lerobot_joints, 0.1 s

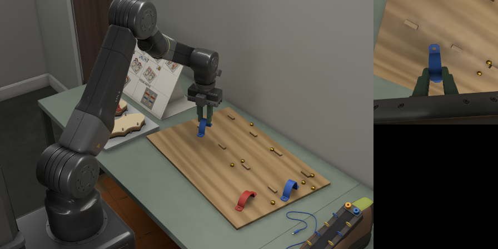R joints -21 52 69 0 58 -6, 636 153 124, 1 0 -100, 45 -89 0, 22. Torso joints 496. Base. Camera -298 -968 1071, 50 66 -55, 79 -61 -1
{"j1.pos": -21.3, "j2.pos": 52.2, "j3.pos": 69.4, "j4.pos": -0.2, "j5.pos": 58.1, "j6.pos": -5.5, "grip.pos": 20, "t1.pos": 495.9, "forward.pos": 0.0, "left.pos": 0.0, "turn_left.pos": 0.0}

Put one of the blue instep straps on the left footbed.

{"j1.pos": -27.5, "j2.pos": 51.0, "j3.pos": 71.2, "j4.pos": 0.0, "j5.pos": 57.7, "j6.pos": -10.2, "grip.pos": 0, "t1.pos": 495.9, "forward.pos": -0.1, "left.pos": 0.2, "turn_left.pos": 0.0}
